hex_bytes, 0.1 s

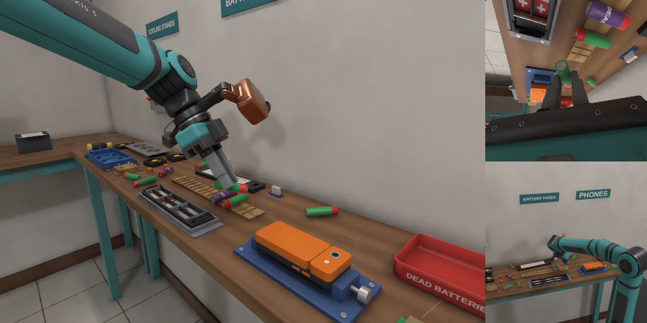R -34 185 500, 47 86 -19, 30 5 95, 17. Camera 271, -1 28 96, 100 4 0

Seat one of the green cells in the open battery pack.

8EB7BF7D5890820957FF2
